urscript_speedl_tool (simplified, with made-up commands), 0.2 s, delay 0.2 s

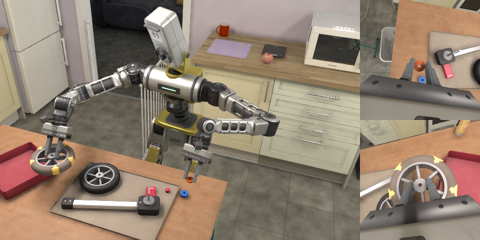R -487 948 1113, -17 78 -60, -96 0 27, 33. L 73 949 999, -27 81 -53, -89 0 45, 28. Base. Camera 1118, 2 56 83, 100 -4 0

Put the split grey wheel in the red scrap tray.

right: speedl(in_tool([-0.017, 0.239, 0.044, -0.28, 0.00, 0.34]), a=5)
right: rq_move(255)
left: speedl(in_tool([0.000, 0.000, 0.000, 0.00, 0.00, 0.00]), a=5)
left: rq_move(214)
set_base([0.000, 0.000, 0.00])
